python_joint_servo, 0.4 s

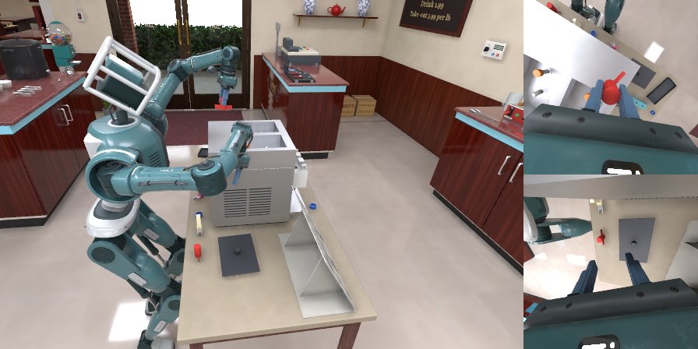R joints 101 24 -90 96 114 -103 -30, 389 -76 316, -27 -9 -96, 93 23 -28, 50. L joints 145 49 -118 86 134 -115 -124, 383 291 512, -20 -7 -98, -31 95 -1, 27. Torso joints 364. Base. Camera 374 -1060 944, 13 85 -52, 99 -13 3
right.servo_j([1.762, 0.414, -1.570, 1.673, 1.989, -1.800, -0.516])
right.gripper.move(0.050)
left.servo_j([2.532, 0.848, -2.061, 1.504, 2.344, -2.008, -2.164])
left.gripper.move(0.027)
torso.move(0.364)
base.move(0.000, 0.000, 0.000)

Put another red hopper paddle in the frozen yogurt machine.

right.servo_j([1.654, 0.461, -1.625, 1.757, 1.962, -1.753, -0.981])
left.servo_j([2.532, 0.848, -2.061, 1.502, 2.345, -2.010, -2.164])
left.gripper.move(0.000)
